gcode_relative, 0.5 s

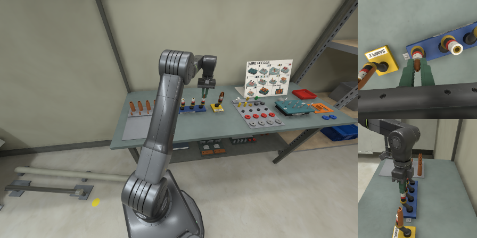R 437 -547 143, 0 0 -100, 60 80 0, 10. Base. Camera -97 -42 620, 62 -35 -70, -49 -87 0

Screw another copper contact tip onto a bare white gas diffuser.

G91 G1 X0.9 Y-0.2 Z14.7 A0.0 B0.0 C0.0 S22.5
